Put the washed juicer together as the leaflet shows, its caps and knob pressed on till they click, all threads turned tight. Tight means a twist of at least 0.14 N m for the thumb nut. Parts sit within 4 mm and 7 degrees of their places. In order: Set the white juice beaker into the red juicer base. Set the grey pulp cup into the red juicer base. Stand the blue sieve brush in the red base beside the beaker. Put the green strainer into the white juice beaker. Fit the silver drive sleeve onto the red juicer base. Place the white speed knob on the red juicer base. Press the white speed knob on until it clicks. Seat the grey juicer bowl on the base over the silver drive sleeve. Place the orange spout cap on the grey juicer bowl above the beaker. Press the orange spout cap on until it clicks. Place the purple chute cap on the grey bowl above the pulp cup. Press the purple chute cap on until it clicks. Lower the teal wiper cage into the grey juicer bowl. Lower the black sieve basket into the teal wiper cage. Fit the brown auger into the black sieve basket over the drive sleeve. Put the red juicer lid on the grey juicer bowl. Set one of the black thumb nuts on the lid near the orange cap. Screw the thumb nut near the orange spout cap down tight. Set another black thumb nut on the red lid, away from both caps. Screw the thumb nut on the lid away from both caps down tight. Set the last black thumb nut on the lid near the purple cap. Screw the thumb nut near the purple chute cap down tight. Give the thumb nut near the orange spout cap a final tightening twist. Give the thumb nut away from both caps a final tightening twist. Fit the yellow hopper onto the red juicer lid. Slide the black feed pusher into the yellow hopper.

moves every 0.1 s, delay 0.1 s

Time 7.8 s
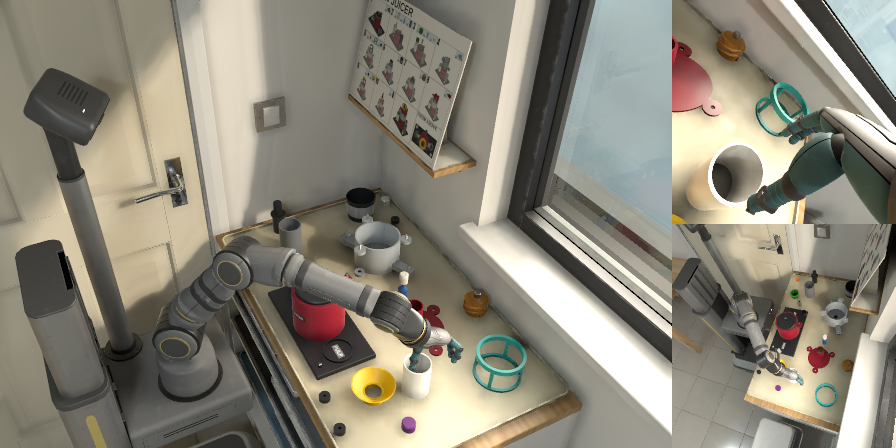C538 R551766473500600500596500529074t513496605i518583605m503583605e454715492

hold
R499499500
R492495502
R485492505
R482496508
R484504510
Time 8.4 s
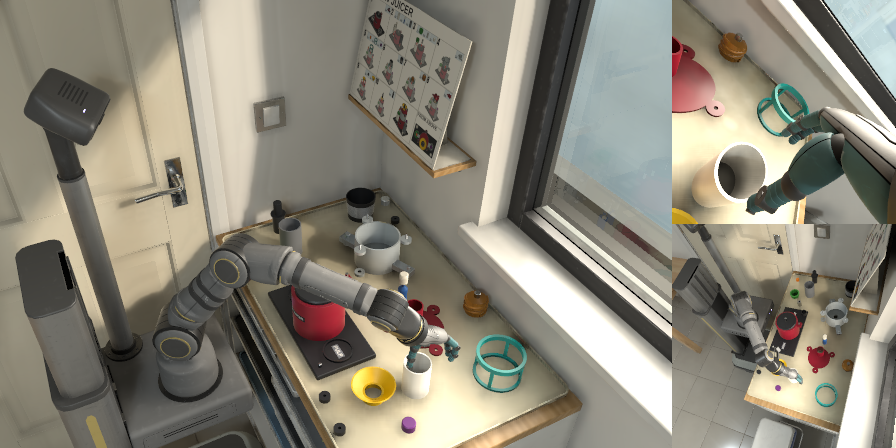C538 R549765474500600500596500529074t513496605i518583605m503583605e451713492

R490507508
hold
hold
hold
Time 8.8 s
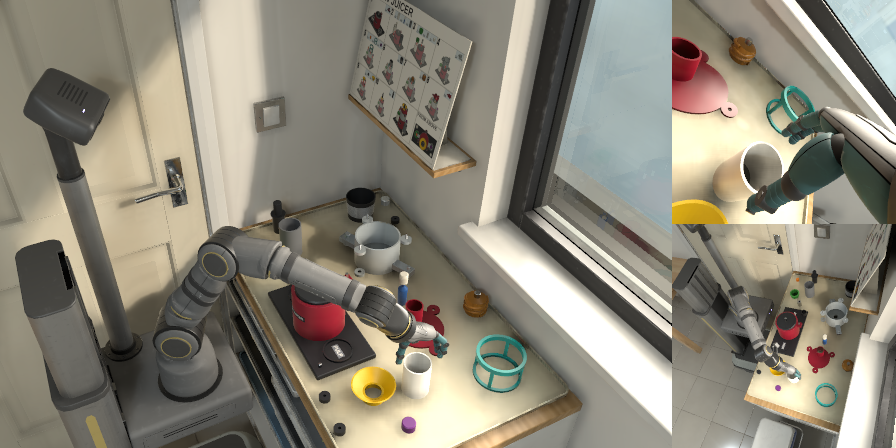C538 R544766477500600500596500529074t513496605i518583605m503583605e447711493

R501511500
R501522500
R500528500
R500526499
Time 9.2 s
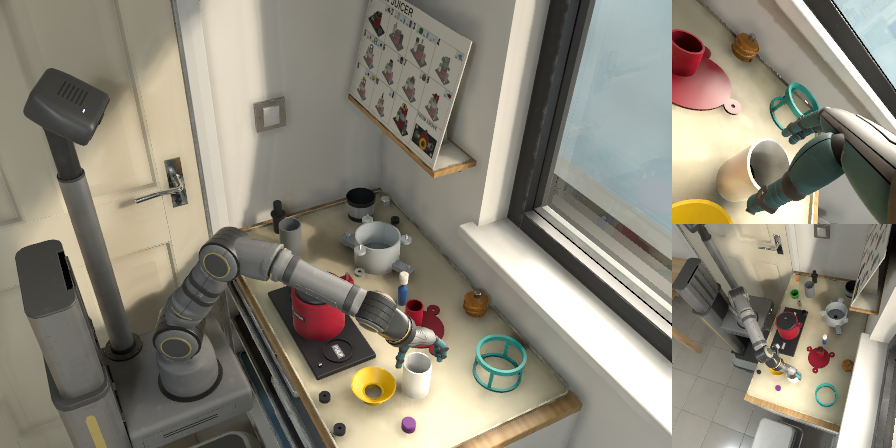C538 R544769477500600500596500529074t513496605i518583605m503583605e447711493

R500517499
hold
hold
hold
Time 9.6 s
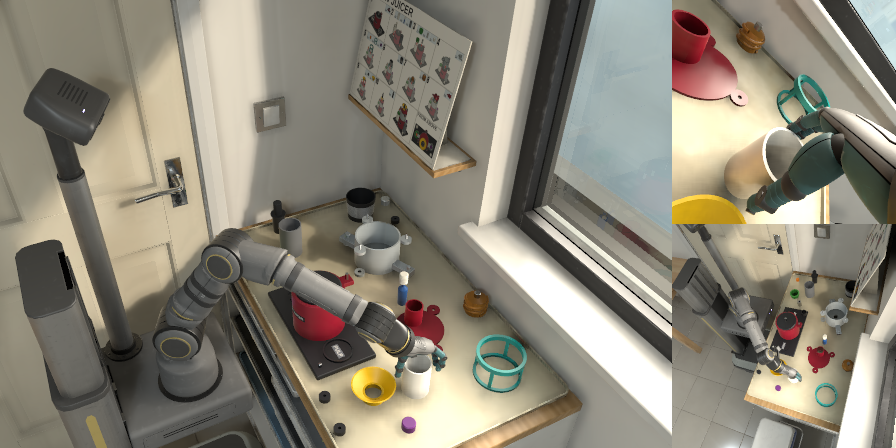C538 R544776476500600500596500529074t513496605i518583605m503583605e449712493

R500501501t500502500i500498500m500498500
R500502501t500508500i500492500m500492500
Rt500511500i500488500m500488500
Rt500511500i500489500m500488500
Rt500510500i500489500m500488500
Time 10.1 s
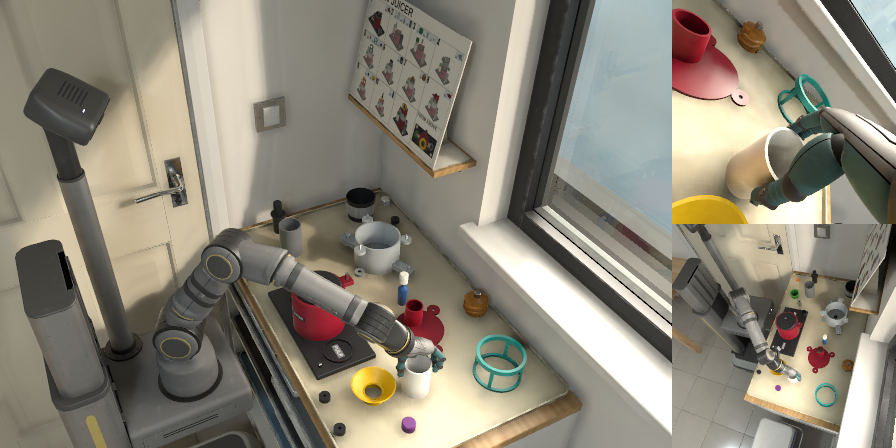C538 R544777477500600500596500529058t513504605i518574606m503575606e448712493

R500497501t500499500i500501500m500498500
R499483501t500508500i500496500
R498467503t500517499i500492500m500498499
R492454512499498500500t501523498i500487499m500495499
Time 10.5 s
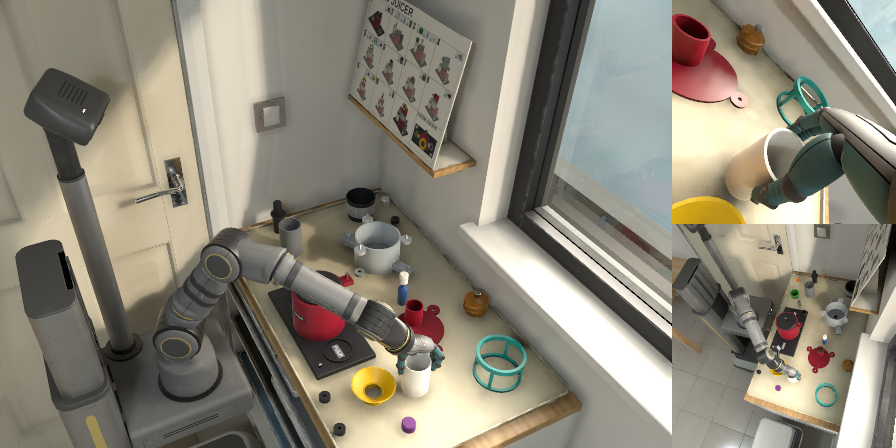C538 R544774477500600500596500529055t513504605i518573606m503572606e448711493

R484450522500497500500t501521498m500493499
R477451532500496500500t501521498i499485499m500491499
R473455538500496500500
R471459542500496501500
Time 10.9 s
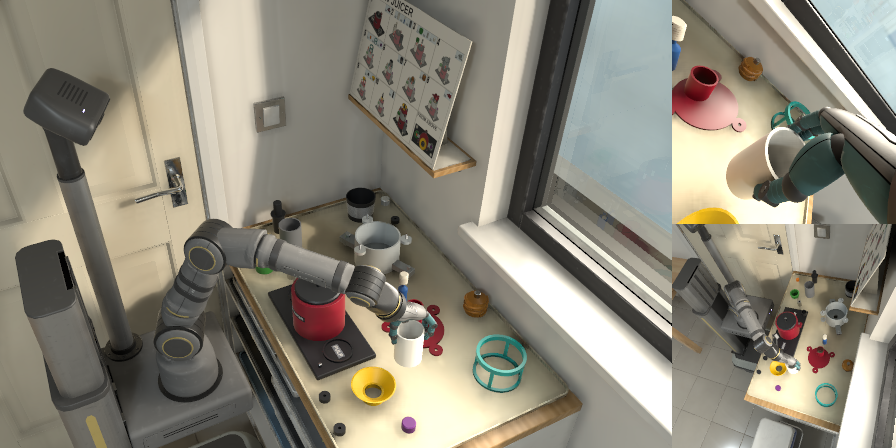C538 R539758483500600500595500532053t513506605i518572606m503572606e440707495

R470460543500496501500
R469462543500496501500
R469462543500496500500
R468463543501496500500
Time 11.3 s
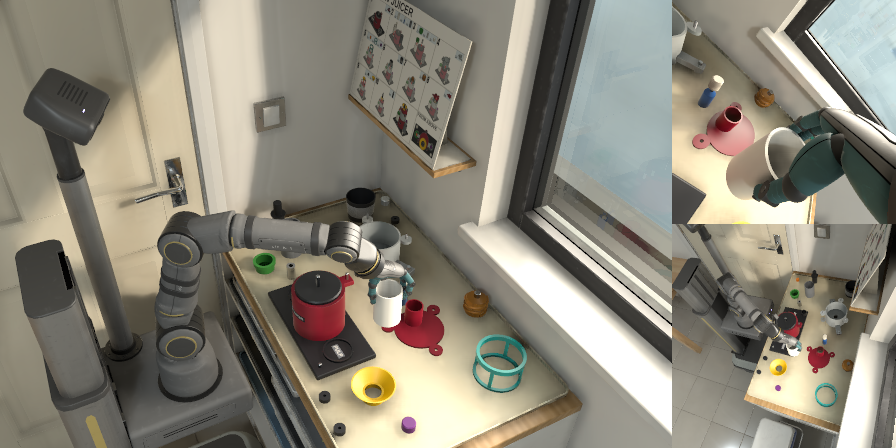C538 R528744498500600500593500536053t513506605i518572606m503572606e427704496

R466464542
R465466542500497501500
R463467542500497500500
R462468541500497500500
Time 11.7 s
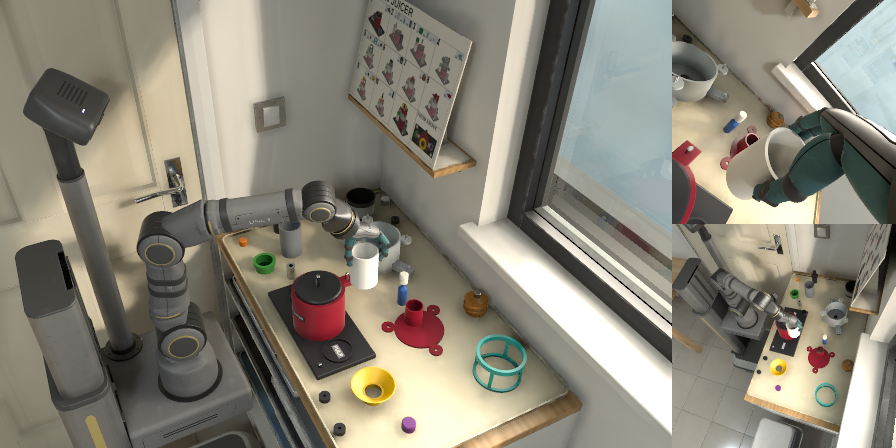C538 R514729516500600500592500540053t513506605i518572606m503572606e417702494

R460470541
R458475541500498501500
R456482541500498501500
R454495539
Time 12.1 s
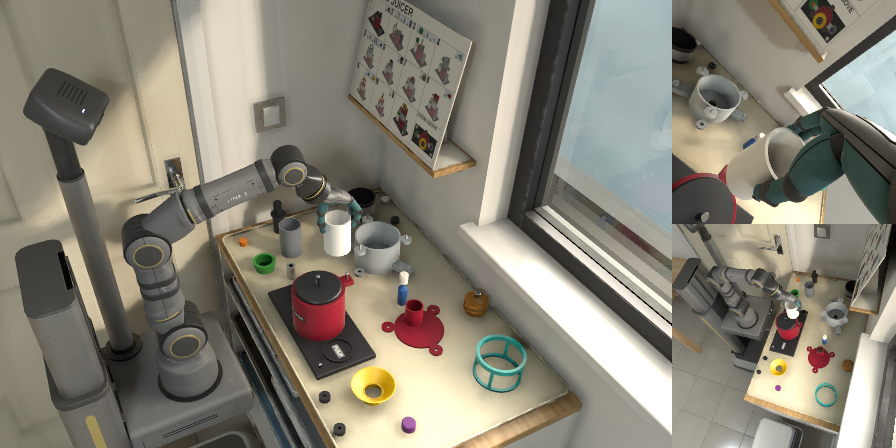C538 R501720529500600500591500542053t513506605i518572606m503572606e409703493

R454511536501498500500
R461531528
R471547520
R481558512
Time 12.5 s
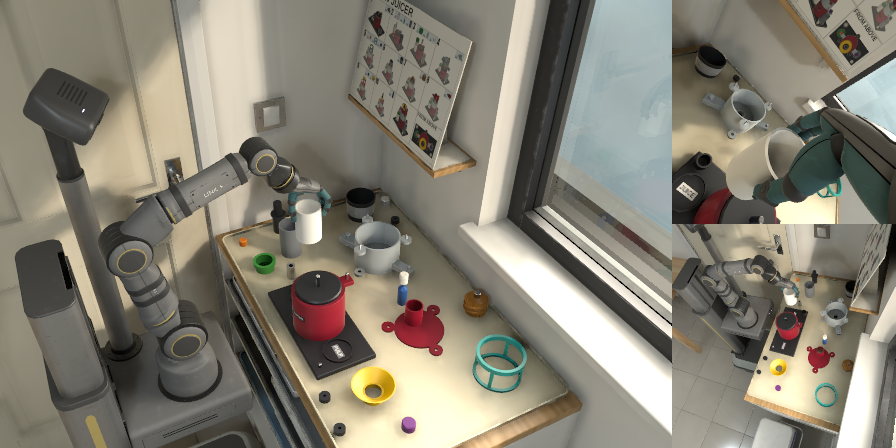C538 R483725543501600500590499544053t513506605i518572606m503572606e400705490

R489562507
R494564503
R497564501
R499562500
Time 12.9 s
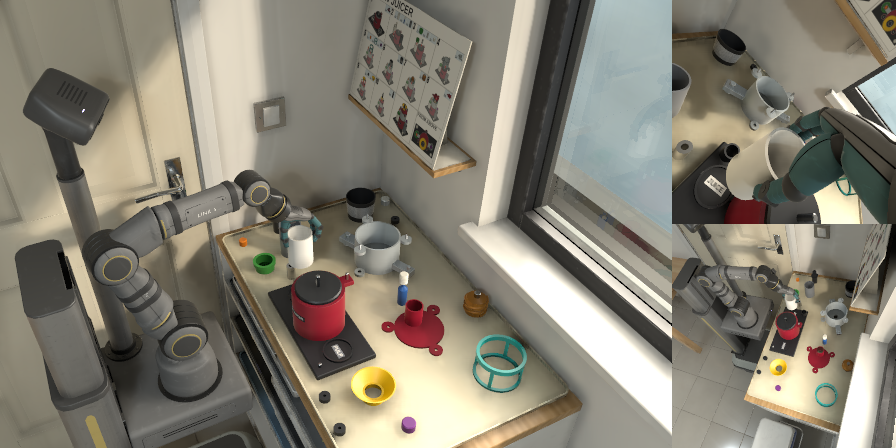C538 R479747545500600500590499544053t513506605i518572606m503572606e393707486

R500557500
R500544500
R500529500
R500514500
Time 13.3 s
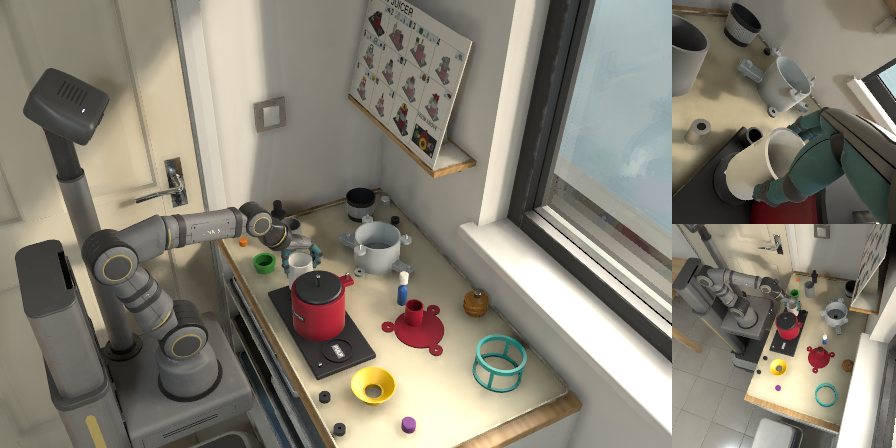C538 R478766545500600500590500545053t513506605i518572606m503572606e393707487

R501505500
hold
hold
hold
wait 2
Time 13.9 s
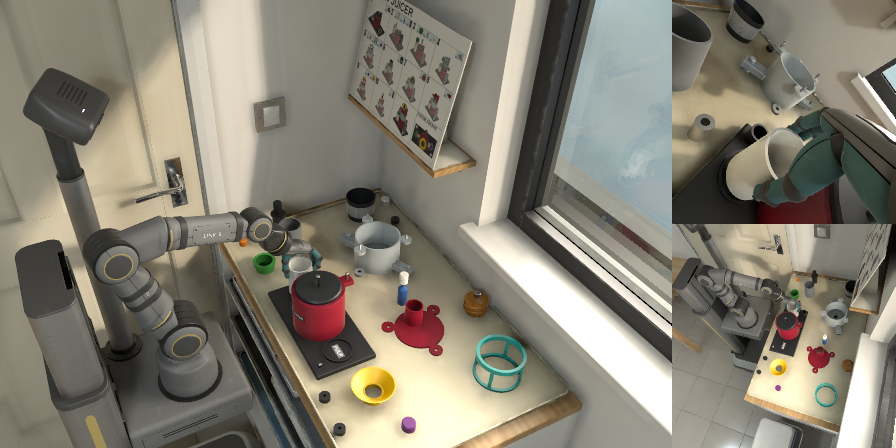C538 R478769545500600501590500545053t513506605i518572606m503572606e393707487

R502499499m502492498
hold
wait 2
R501504500501500501500
R501508500
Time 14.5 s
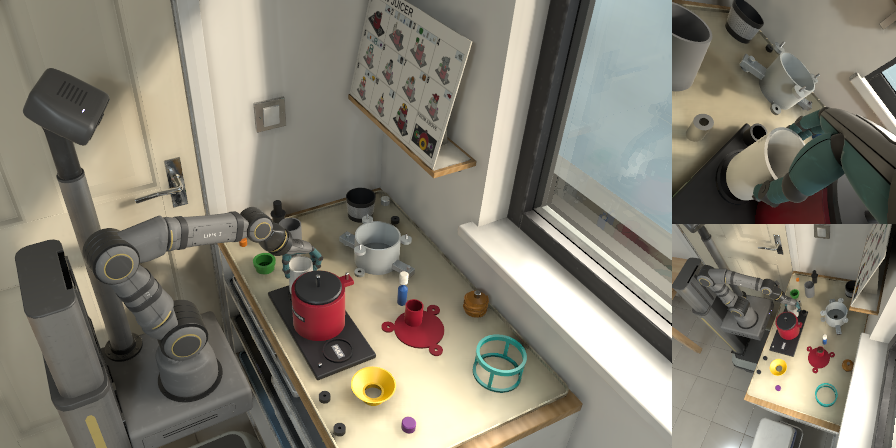C538 R479769545500600501590500545053t513506605i518572606m504572605e393707487

R501510500501500501500
R501509501
R501506500t502522497i498486498m500492499
R501503500
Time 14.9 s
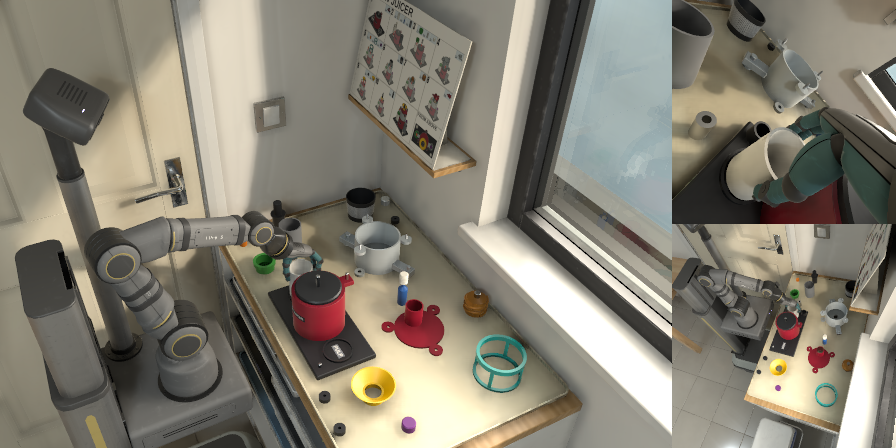C538 R479772545499600502590500544053t513506605i518572606m504572605e394707487

hold
hold
hold
R501501500t500511500i500493500m500496500
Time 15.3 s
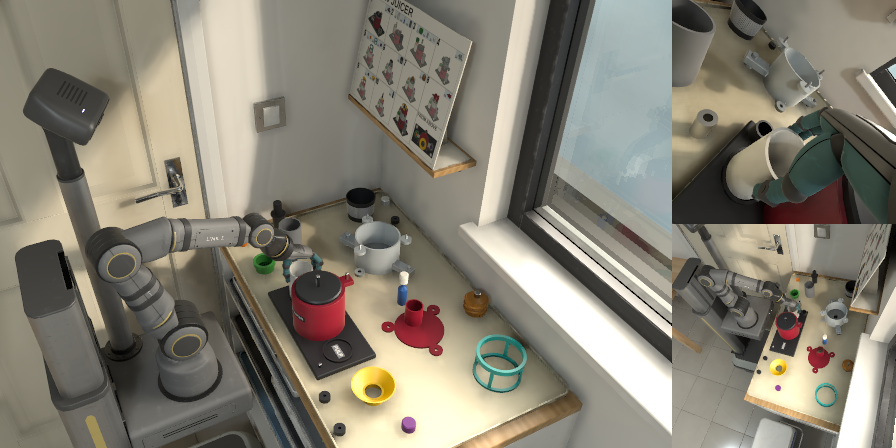C538 R479773545499600502590500545053t513506605i517572605m504572605e394706487

R501502500t499500500i500499500m500499500
Rt500499500i500501500m500501500
Rt500499500i500502500m500502500
Rt500499500i500502500m500503500
R501498500t500498500i500503500m500503500
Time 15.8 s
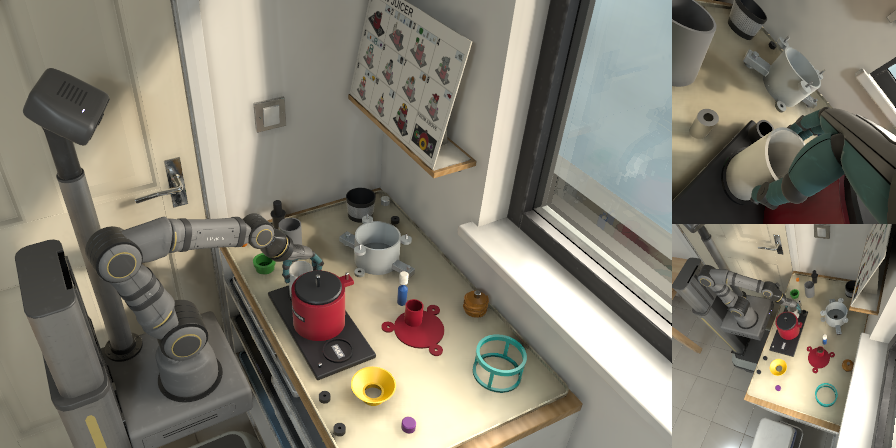C538 R479773546499600502590500545057t513504605i517574605m503573605e395706488

R501483500t500492500i500508500m500508500
R501467503500499501500i500508500m500508500
R504459519500497505500
R507461538499495509500
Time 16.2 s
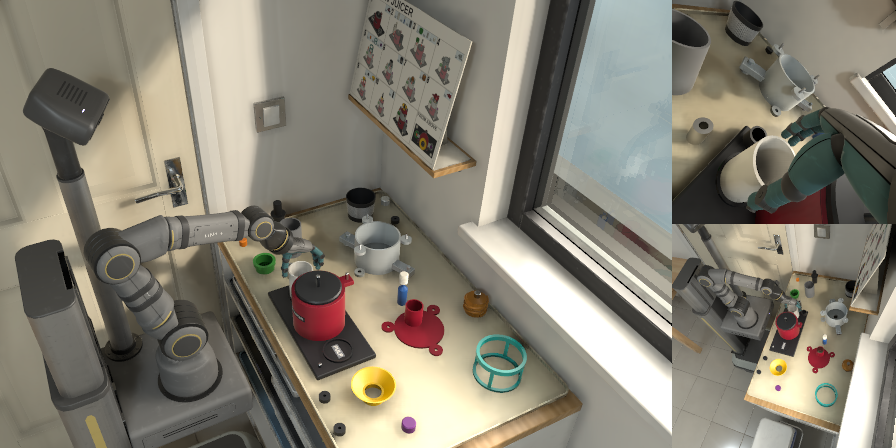C538 R479766546499600502589500545072t513496605i517582605m503581605e394707487

R509468553499495510500
R509474560499496507500
R504484563500498502500
R497494564500500498500
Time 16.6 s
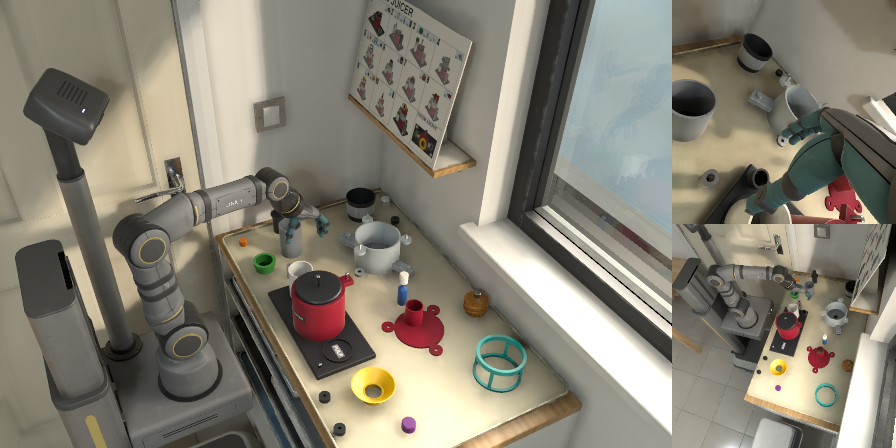C538 R481754565488599499586510550074t513495605i517583605m503583605e407703494

R485508560500503494500
R475518553501504492500
R470525540501504492500
R472525527501503493500
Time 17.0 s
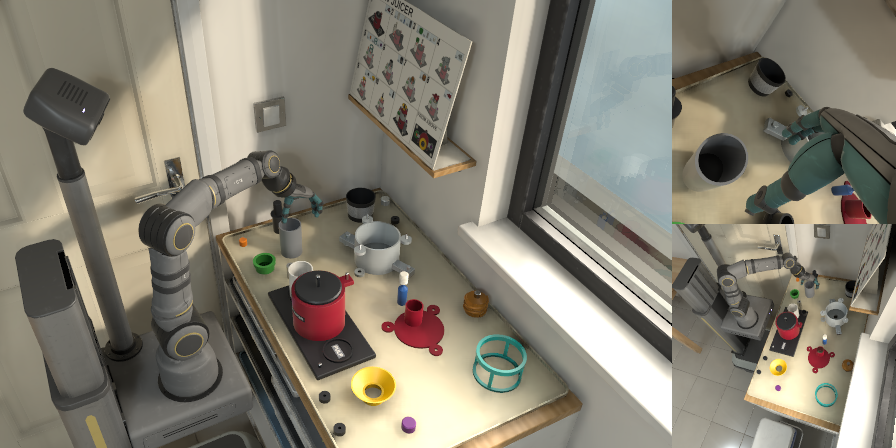C538 R475758586495600499588505547074t513495605i517583605m503583605e417703502

R482517513
R492508505
hold
hold
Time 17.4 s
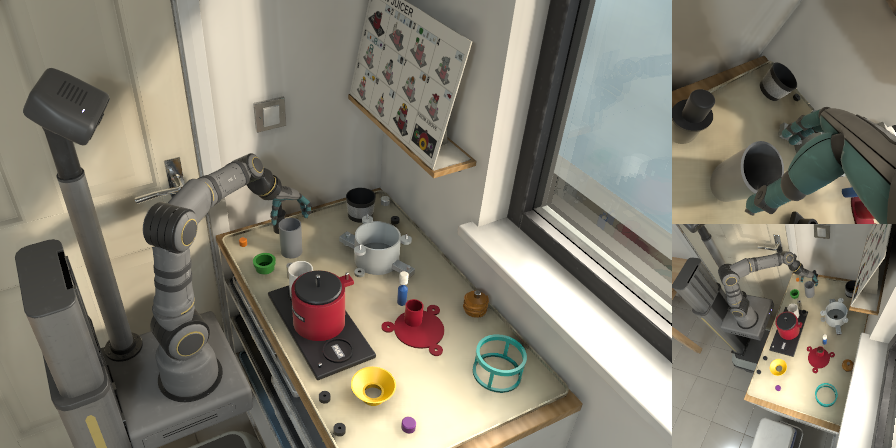C538 R469763591500600500589500545074t513495605i517583605m503583605e419703504

hold
R501510499
R502521499
R502528499
R501526499
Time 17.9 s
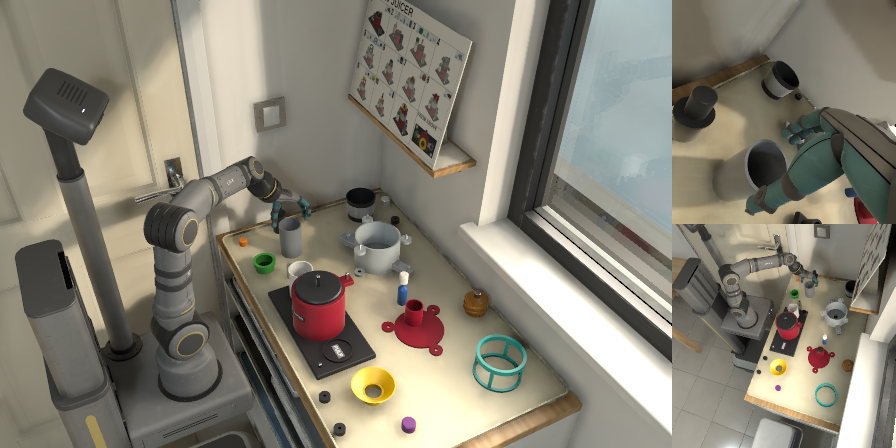C538 R469765591500600500589500545074t513495605i517583605m503583605e419703505

R500517499
hold
hold
R501500500
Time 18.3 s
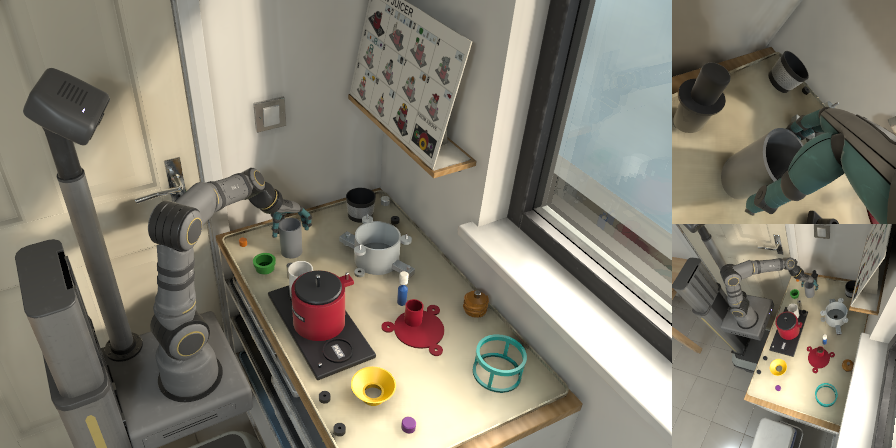C538 R469774591500600500589500545074t513495605i517583605m503583605e421703506

hold
Rt500502500i501497500m500497500
R501500499t500508500i501491500m500492500
R501501499t499512500i500488500m500488500
Rt499511500i500488500m500488500
R501501500t500510500i500488500m500488500
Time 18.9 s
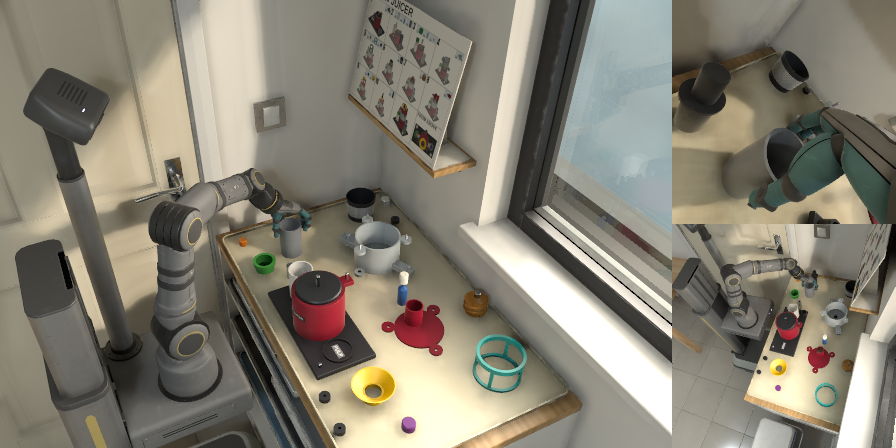C538 R469774591500600500589500545061t513502605i518575605m503576605e421703506

Rt500499500i500499500m500497500
R501498500t500509500i500496500m500500499
R501484499t501518499i499492499m500498499
R504467497t501524498i499487499m500495499
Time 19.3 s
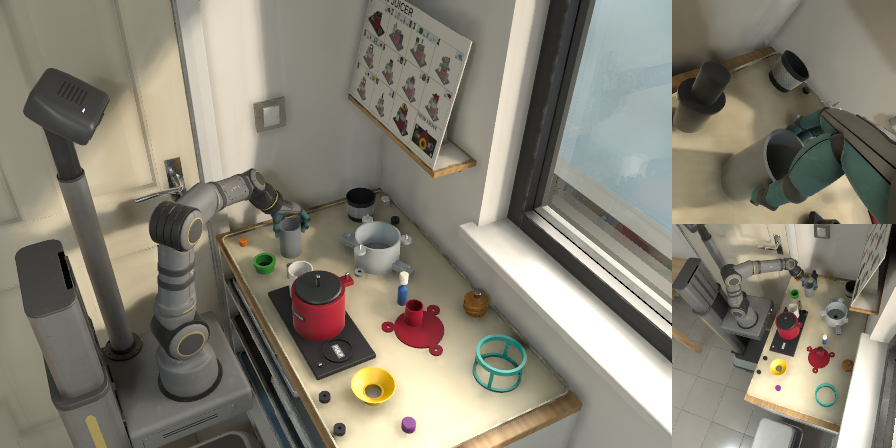C538 R469774591500600500589500545056t513503605i518571605m503571606e421704506

R513453490500501500500t501522498
R523450482t501522498i500485499m501491499
R532454473500502500500
R538460466500502500500
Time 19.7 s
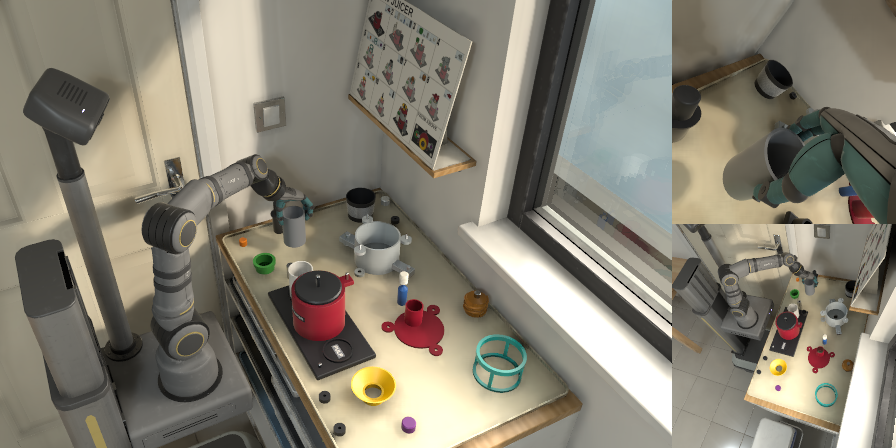C538 R472763589500600500590500544053t513506605i518572605m503572605e418703503

R540465460500503500500m500492499
R539469456500503500500
R536471453500503500500
R533472450500503500500
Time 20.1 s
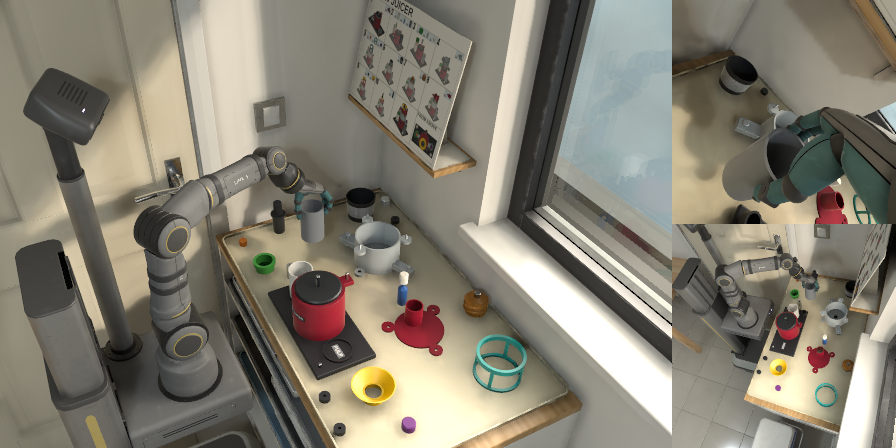C538 R485748577500600500591500542053t513505605i518571605m503571605e415703500

R529472448500503500500
R526472447500503500500
R523472445499503500500
R520472444499503500500
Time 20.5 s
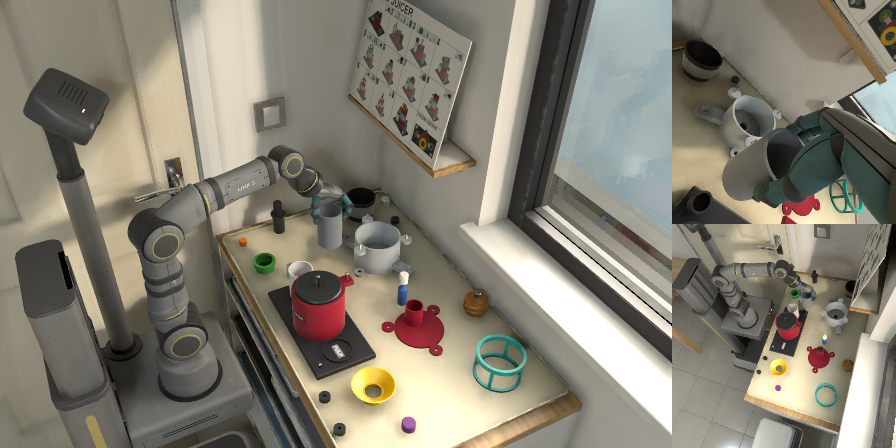C538 R497737557500600500592500538053t513505605i518571605m503571605e413702497

R516472442499503500500
R512473442500504500500
R508474441
R505477439500503500500
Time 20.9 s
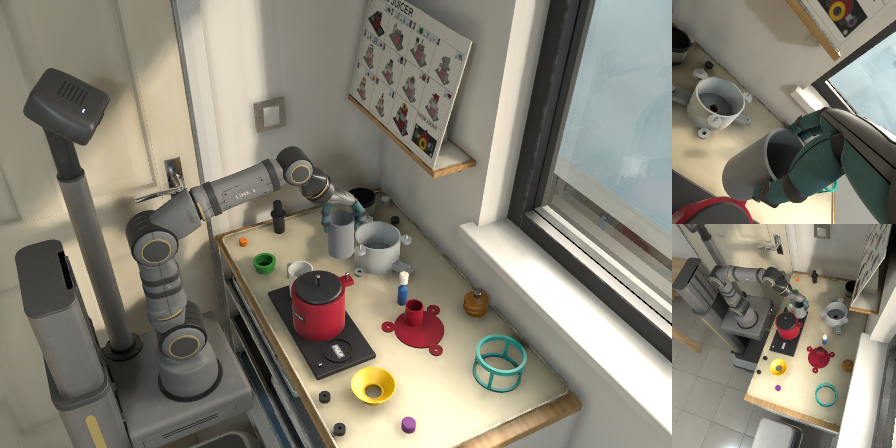C538 R504727536499600500594501535053t513505605i518571605m503571605e411703495

R501484438499503500500
R498495438499504500500t502522498
R495513445
R494533455500502500500
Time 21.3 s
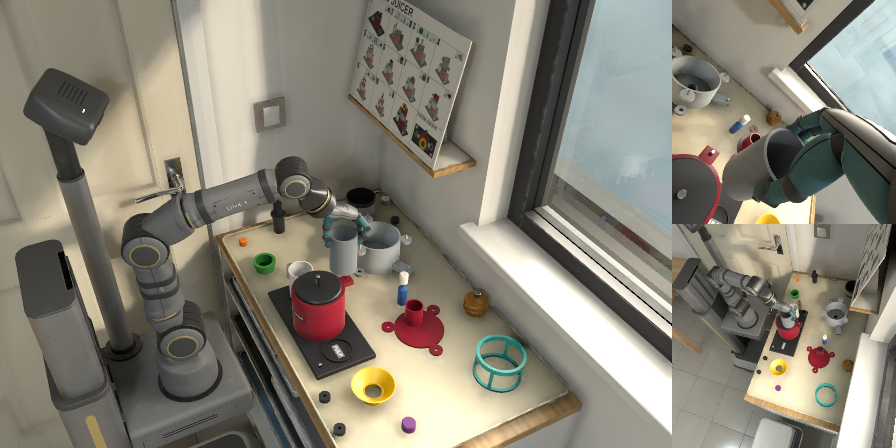C538 R504721514500600500595500531053t513505605i518571605m503571605e409703493

R495550469
R496559480500501500500
R498563489
R499564495
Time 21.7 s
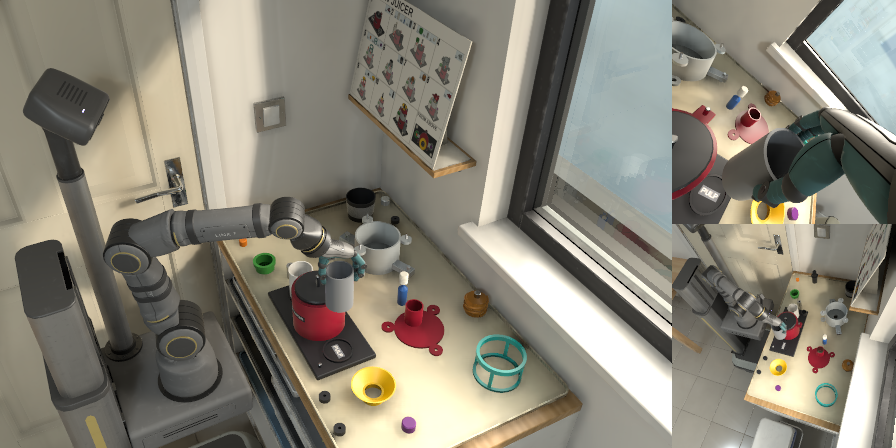C538 R502736501500600500596500529053t513505605i518571605m503571605e402704490

R500562498
R500557500
R500543500
R500529500
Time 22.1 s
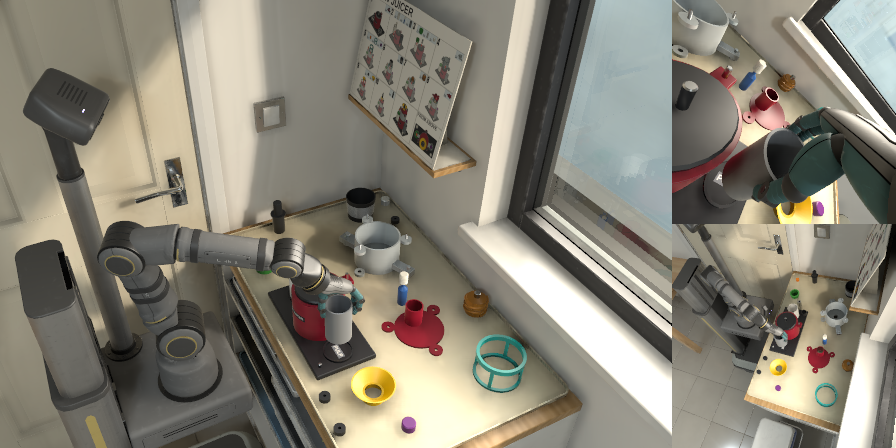C538 R502759499500600500596500529053t513505605i518571605m503571605e400705490

R500514500
hold
hold
hold
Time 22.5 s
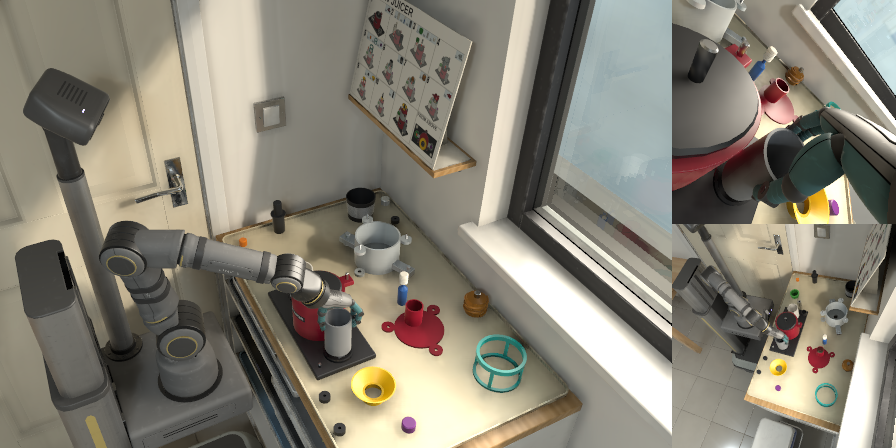C538 R502766499500600500596500529053t513505605i518571605m503571605e401704489

R501503499
R502507499501500500500
R501510499
R501509500
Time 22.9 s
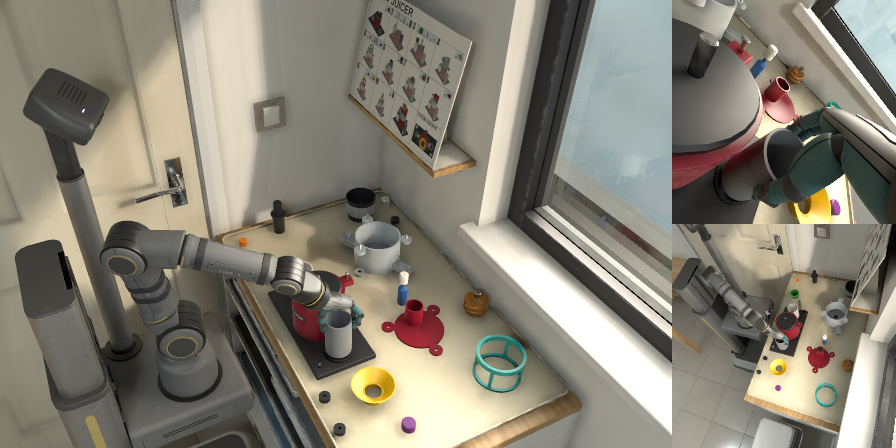C538 R502768499500600501596500529053t513505605i518571605m503571605e401704489

hold
hold
hold
R501501500t501517499i499489499m501494499
R501502500t500506500i499496500m500498500
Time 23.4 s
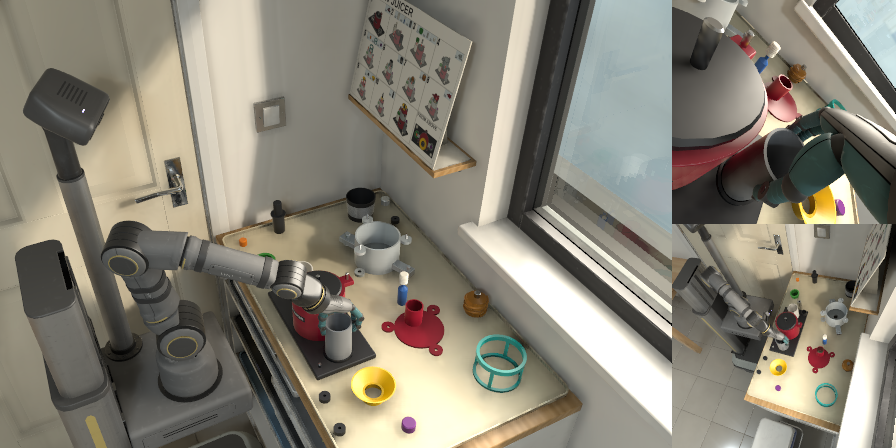C538 R502770499500600501596500529053t513505605i518571605m503571605e402704489

Rt500499500i500501500m500501500
R500501500t500499500i500501500
Rt500499500i500502500m500502500
R501498500t500498500i500502500m500503500
R501485500t500495500i500507500m500507500
